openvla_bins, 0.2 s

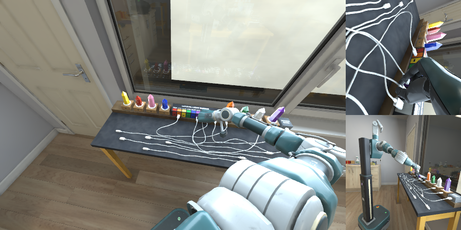R 193 41 814, 8 21 97, -99 -12 11, 0, tips 17 36 124, 17 55 126, 6 44 73, -10 41 65, -21 39 58. Base. Head -35 48. Camera 695, 0 -67 -74

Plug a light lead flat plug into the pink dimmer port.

126 132 124 128 128 128 5 128 127 128 128 129 128 128 128 129 128 128 128 128 128 129 128 128 128 128 128
